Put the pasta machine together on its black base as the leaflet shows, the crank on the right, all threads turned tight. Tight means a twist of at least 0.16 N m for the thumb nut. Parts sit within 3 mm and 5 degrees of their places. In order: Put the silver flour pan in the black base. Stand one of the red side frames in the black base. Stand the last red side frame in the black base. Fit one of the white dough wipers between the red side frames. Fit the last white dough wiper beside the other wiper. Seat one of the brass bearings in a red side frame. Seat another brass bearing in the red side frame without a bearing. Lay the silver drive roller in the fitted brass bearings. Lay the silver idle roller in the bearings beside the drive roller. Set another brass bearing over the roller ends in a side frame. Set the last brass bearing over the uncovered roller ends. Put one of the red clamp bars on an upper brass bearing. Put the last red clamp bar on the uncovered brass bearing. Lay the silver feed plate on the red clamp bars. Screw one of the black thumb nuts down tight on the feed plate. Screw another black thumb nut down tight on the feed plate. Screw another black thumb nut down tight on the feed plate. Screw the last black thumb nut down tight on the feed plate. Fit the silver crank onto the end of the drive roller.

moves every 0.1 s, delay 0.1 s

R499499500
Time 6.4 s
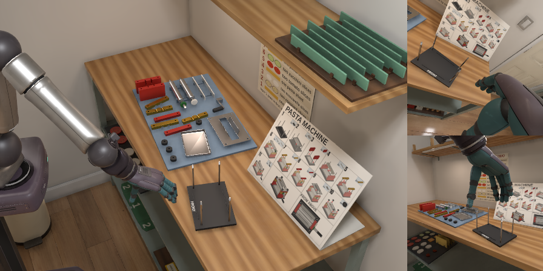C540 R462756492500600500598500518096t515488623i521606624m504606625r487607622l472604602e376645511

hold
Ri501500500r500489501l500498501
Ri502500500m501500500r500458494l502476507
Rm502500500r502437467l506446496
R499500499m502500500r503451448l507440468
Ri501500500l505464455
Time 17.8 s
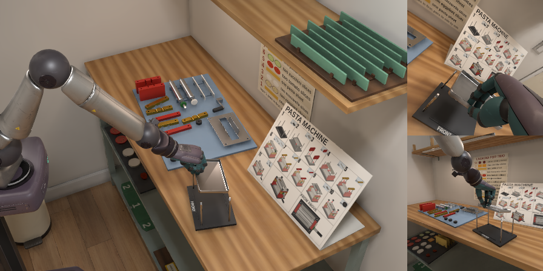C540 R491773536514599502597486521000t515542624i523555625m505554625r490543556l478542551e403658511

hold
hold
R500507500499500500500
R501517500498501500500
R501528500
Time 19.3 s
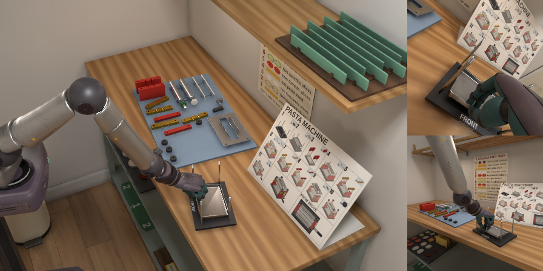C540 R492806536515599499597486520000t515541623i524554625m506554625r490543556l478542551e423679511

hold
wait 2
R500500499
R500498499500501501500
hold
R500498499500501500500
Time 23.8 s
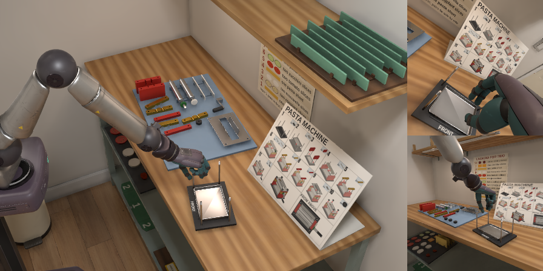C540 R492778536514599500597486519041t515519627i524577628m506572627r490538576l479538564e406660515

Rt500469497i497526497m498531499r496561547l494542546
Ri498515496m498520498r499559526l492562526
Ri499506498m499512497r501532504l494551502
Rr501514498l500521495
Rr500508499l501507497
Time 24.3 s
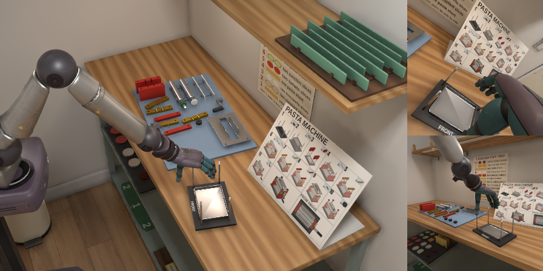C540 R492778536514599500597486519096t515488623i521606624m504605625r488601622l472600605e406660515

Rl500504498
Rl499504498
hold
B504504504
B513511513
B524521524
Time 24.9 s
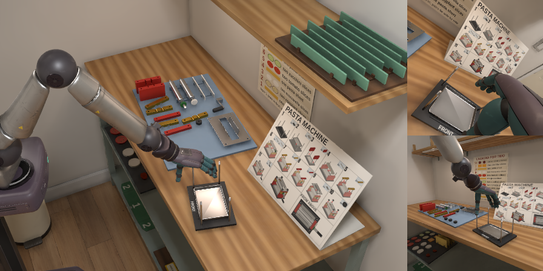C540 R492778537515599500597486520096t515488623i521606624m504606625r487607622l472604602e408661517

B535530533
B542537540
B547541545
B548543548
B547542547
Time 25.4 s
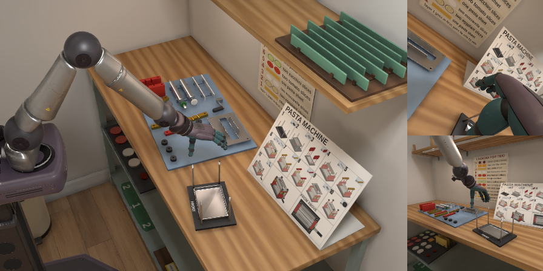C540 R504778579514599502594486532096t515488623i521606624m504606625r487607622l472604602e423661550

B542539543
B536532537
B528525528
B518515518
hold
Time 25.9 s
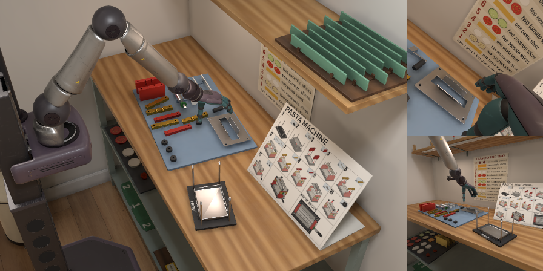C540 R508778622514599503588486545096t515488623i521606624m504606625r488607622l472604602e432660579

hold
hold
hold
hold
hold
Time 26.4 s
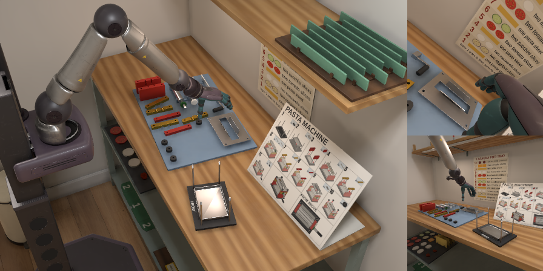C540 R508778623514599504588486545096t515488623i521606624m504606625r488607622l472604602e432660579

hold
hold
hold
R498500502499499500500
R496503508498497501500
R492506518496493503500
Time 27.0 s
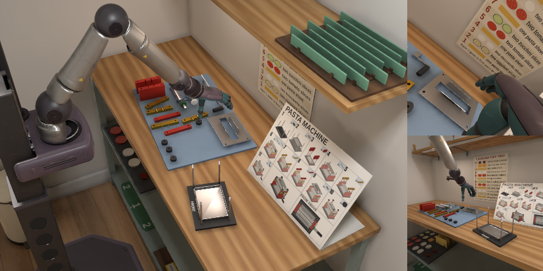C540 R508778623514599503588486546096t515488623i521606624m504606625r488607622l472604602e432661580

R487509529494489505500
R480510541492483506500
R472511552491479507500
R464511563491474508500e494510539
R456510572491470508500e489511546
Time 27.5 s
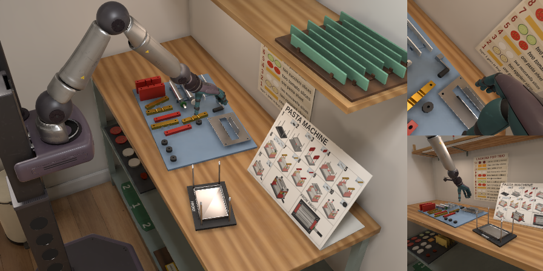C540 R501782638506600495577498563096t515488623i521606624m504606625r488607622l472604602e431663591

R447508581493465508500e484513551
R437505587495461508500e480514552
R430501588498459507500e476514550
R425497586501458506500e472514548
R422494582504458505500e470514544
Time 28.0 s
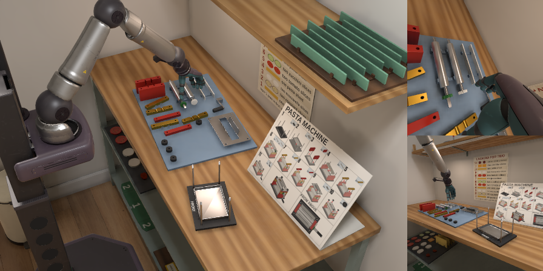C540 R477785672500599488536512593096t515488623i521606624m504606625r488607622l472604602e422668611

R422491575506460504500e469513539
R425490566507464503500e470512533
R432489555508469502500e472510527
R443490542507474501500e477508521
R457491530506481501500e483506515
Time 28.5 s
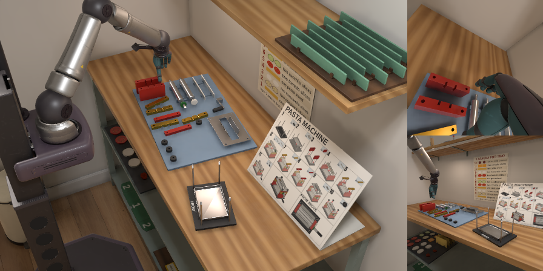C540 R446782701500600495483504598096t515488623i521606624m504606625r488607622l472604602e409673625

R473494518504488501500e490504509
hold
hold
R499499499
hold
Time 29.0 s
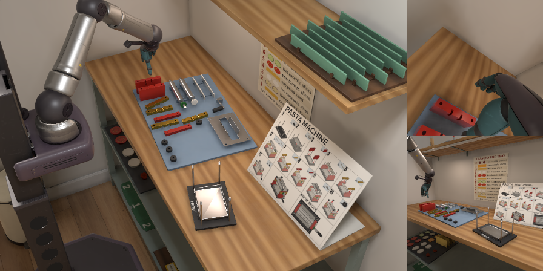C540 R437780707499600500469500595096t515488623i521606624m504606625r488607622l472604602e407674627

hold
hold
hold
R500498498
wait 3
R499505498t500504501i500498501m500497500r500497500l500498501
R499512498t500516501i500488501m500488500r500488500l501491505
R499522498m500487500
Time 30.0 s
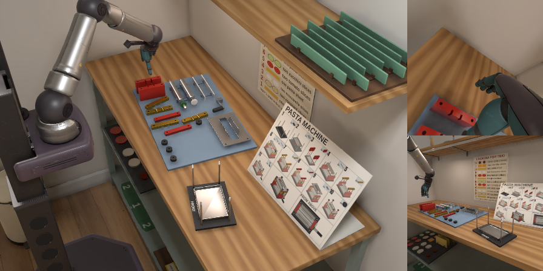C540 R437782707499600500470500595091t515495624i521601626m504601625r488602622l472601604e408674627

R500527498t500512500i500489500m500488500r500490499l500494503
R500528498501500499500t500511500i500489500m500488500r500489500l500492503
R500525498t500513500i500488500m500488500r500488500l500491502
R499516499t500513500i500489500m500488500r500488500l500489502
Rt500510500i500489500m500488500r500488500l500487500
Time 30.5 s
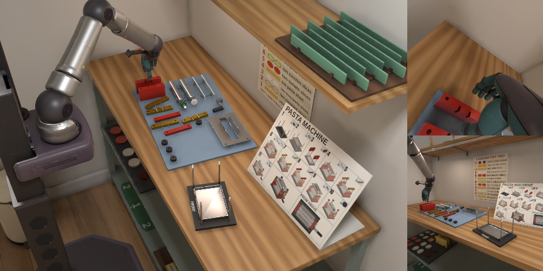C540 R437792707500600500470500595050t515516625i521581626m504581625r488583622l472586609e412679630

R499501499500500500500t500498500i500499500m500499500r500493500l500492500
Rt500504499i500496499m500499500r500493500l500493500
Rt500503500i500494500m500495500l500496500
Ri500495500m500495500r500496500l500496500
Rt500502500i500496500m500495500
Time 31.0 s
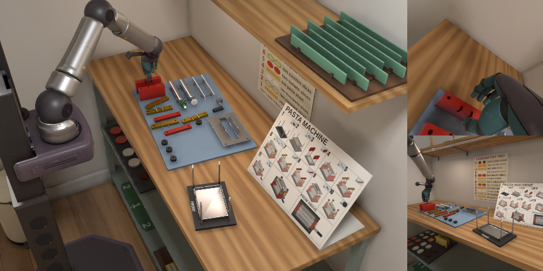C540 R437793707500600500470500595036t515522624i521572626m504572625r488572622l472574609e412680630

Rt501508498i500496499m500498499
R499504498t500502500i500499500m499500500
R499512498t500507499i500496500m500498500e502509505
R499518498t500497501i500501501m500500501e504512506
R499521499i500501500e505514507
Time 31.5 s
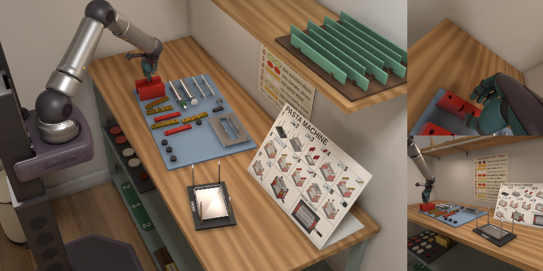C540 R437796707500600500470500595026t515528624i521568625m504570625r488571622l472573609e412682631

R499515499e505511505
Re503507503
hold
hold
Rt500502500i500498500m500497500r500497500l500498500
Rt500505500i500490500m500494500r500489500l500489500
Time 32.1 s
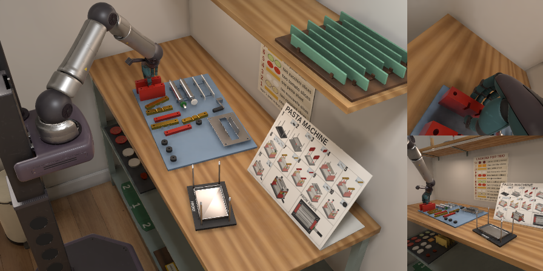C540 R437800707500600500470500595031t515524624i521570625m504570626r488571622l472573609e414684632

Rr500495500l500492500
Rt500505500i500495500m500494500r500494500l500494500
Rt500504500m500494500r500500499l500498500
Rt500504500
Rt500505499i500496499m500499499r500499500l501495500
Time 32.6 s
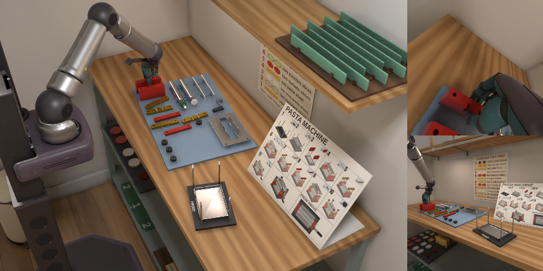C540 R437800707500600500470500595018t515529625i521562626m504562626r488563622l472563609e413684632

Rt501512496i499492498m500497498r500499500
Rt501517494i499489497m500496497r500498500l501498500
R499495499i499490497m500496498r500498499l500498499
R499488499t501518494i500487496m500494498
R499474499t501519494
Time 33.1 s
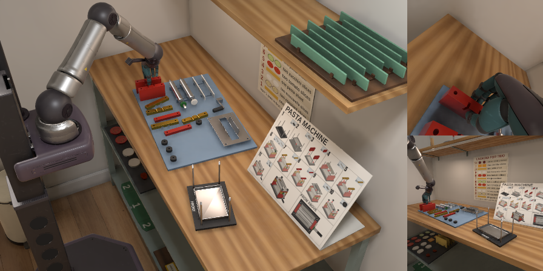C540 R437800707500600500470500595015t516531624i521561626m504562625r488562621l472560609e414684632

R500460499
R500455498t500518494i499488496m500495498l500500501
R500458499t500516495i499490496m500496498
R499471499t500514496l500499500
R499483499i499490497l501498499
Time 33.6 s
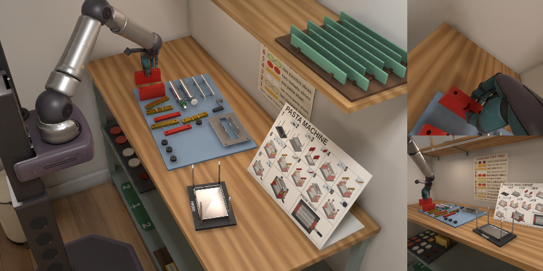C540 R437786707500600500470500595015t516531624i521561626m504561625r488562621l472560610e409675627

Rt499514496e496499501
Rm500497499
Rt499514496l500501500
hold
R501497496t499512496i500491497
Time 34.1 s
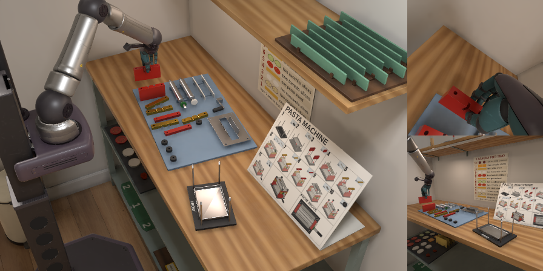C540 R437783707500600500470500595015t516531624i521561626m504561625r488561621l472559609e408675627

R504495487
R509492475501501500500t500511497r500500501
R516488459t500513496l499500500
R521485448m501497499r500499500e508478474
R524482440500501501500r500498499l501499500
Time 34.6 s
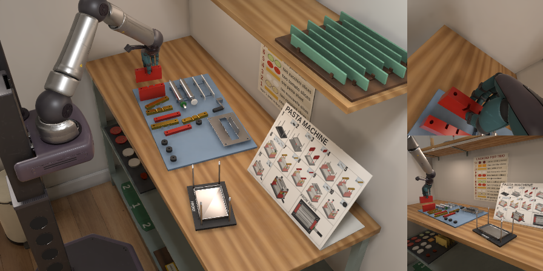C540 R440781699500600501470499596016t515530624i522560626m504561625r487562622l472560609e410669621

R524482438500501501500t500514496
R525482436i499491497l501499500
R525482436500501501500e505481469
R525482436e503483471
R525481436500501501500
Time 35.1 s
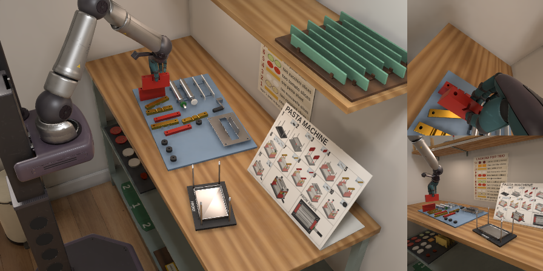C540 R451774673499600501472499596016t515530624i521560626m504561625r487561621l473559609e413660607

R525482436500501500500
R526482436500502500500l499500500
R525483436
R525484436e505493478
R525485435500501501500e506495481
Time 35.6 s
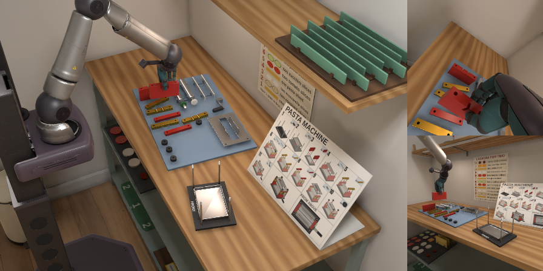C540 R461768650499600502474498596016t515530624i521560626m504561625r487561621l472559609e415656597

R525487435
R526488435500501501500
R526490435500501501500
R526491434
R526493434500501500500
